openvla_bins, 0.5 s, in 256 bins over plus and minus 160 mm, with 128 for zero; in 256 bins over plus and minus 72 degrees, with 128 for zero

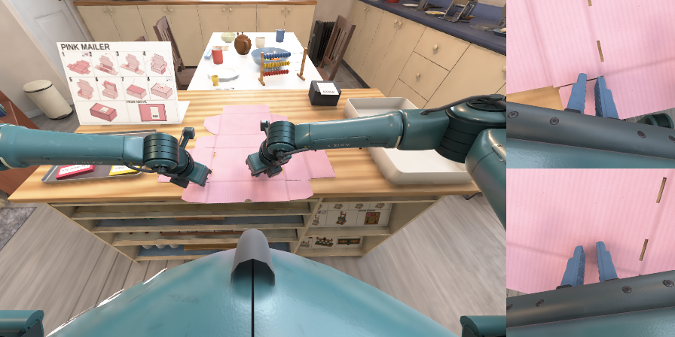R 24 9 592, -17 35 92, 90 -33 29, 18. L -160 30 566, 9 30 95, 92 35 -19, 14. Base. Head 0 48. Camera 1273, 0 -67 -74

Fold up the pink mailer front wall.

126 89 161 128 86 83 154 172 171 92 142 153 186 107 128 128 128 128 128
